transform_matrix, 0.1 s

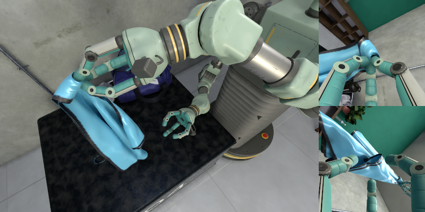R 643 -21 248, 95 22 24, -29 25 92, 55, tips 0 -36 147, 30 18 147, -31 17 147. L 795 -36 648, 93 -32 -16, 16 -2 99, 0, tips 0 5 147, 7 -8 146, -3 -4 148. Camera 766 204 834, -22 -50 -83, -85 52 -9
right matrix: -0.143 -0.294 0.945 0.643 0.944 0.247 0.220 -0.021 -0.298 0.923 0.242 0.248; gripper: 0.055; thumb: 0.000 -0.036 0.147; index: 0.030 0.018 0.147; middle: -0.031 0.017 0.147
left matrix: 0.319 0.163 0.934 0.795 0.947 -0.025 -0.320 -0.036 -0.029 0.986 -0.162 0.648; gripper: 0.000; thumb: 0.000 0.005 0.147; index: 0.007 -0.008 0.146; middle: -0.003 -0.004 0.148

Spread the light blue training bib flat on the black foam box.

right matrix: -0.087 -0.403 0.911 0.636 0.977 0.145 0.158 -0.034 -0.196 0.903 0.381 0.267; thumb: 0.000 -0.035 0.147; index: 0.031 0.018 0.147
left matrix: 0.296 0.211 0.931 0.780 0.928 0.167 -0.333 -0.045 -0.226 0.963 -0.147 0.678; gripper: 0.051; thumb: 0.000 -0.028 0.122; index: -0.027 0.016 0.111; middle: 0.035 0.020 0.107
